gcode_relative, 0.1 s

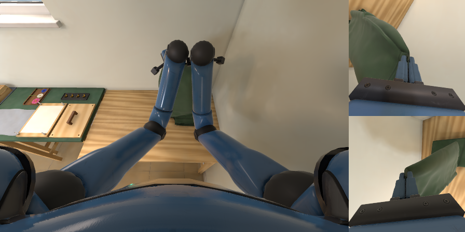R 650 -104 1379, 74 -6 -67, -67 -12 -73, 6. L 664 41 1359, 67 23 -71, 60 39 70, 6. Base. Head 0 57. Camera 101 0 1755, 54 0 -84, 0 -100 0

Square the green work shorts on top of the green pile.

T1 G91 G1 X0.0 Y0.0 Z0.0 A0.0 B0.0 C0.0 S3.4
T2 G91 G1 X0.0 Y0.0 Z0.0 A0.0 B0.0 C0.0 S3.6
